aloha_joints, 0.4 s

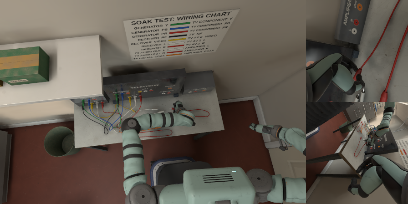R joints 67 126 -95 129 165 -24 -116, 344 -405 124, 39 -12 -91, 29 96 0, 8, tips 15 24 90, 15 54 92, 5 36 62. L joints 84 25 -86 96 71 -108 107, 506 13 39, 4 40 -92, -97 25 6, 2, tips 15 -29 90, 16 -49 91, 6 -38 54. Torso joints 201. Base. Camera 224 171 1218, 28 -3 -96, -11 -99 0
[1.475, 0.438, -1.509, 1.673, 1.244, -1.878, 1.868, 0.03, 0.015, -0.029, 0.090, 0.016, -0.049, 0.091, 0.006, -0.038, 0.054, 1.162, 2.190, -1.665, 2.251, 2.876, -0.425, -2.030, 0.10, 0.015, 0.024, 0.090, 0.015, 0.054, 0.092, 0.005, 0.036, 0.062, 0.201, 0.000, 0.000, 0.000]

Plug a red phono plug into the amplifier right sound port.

[1.473, 0.447, -1.499, 1.680, 1.079, -1.621, 1.539, 0.00, 0.015, -0.032, 0.090, 0.016, -0.045, 0.089, 0.006, -0.038, 0.054, 1.162, 2.190, -1.665, 2.251, 2.876, -0.425, -2.030, 0.10, 0.015, 0.024, 0.090, 0.015, 0.054, 0.091, 0.005, 0.036, 0.062, 0.201, 0.000, 0.000, 0.000]
